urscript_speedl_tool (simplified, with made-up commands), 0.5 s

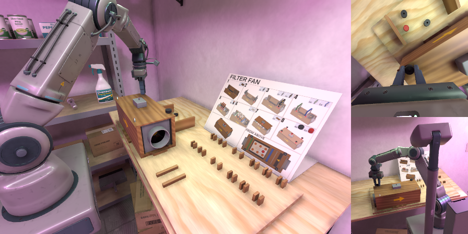R -184 239 851, 0 100 0, 2 0 -100, 24. Base. Camera 416, -2 42 91, 100 4 0

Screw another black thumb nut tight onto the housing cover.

speedl(in_tool([0.002, -0.001, 0.002, -0.01, 0.00, 2.07]), a=5)
rq_move(255)
set_base([0.000, 0.000, 0.000])
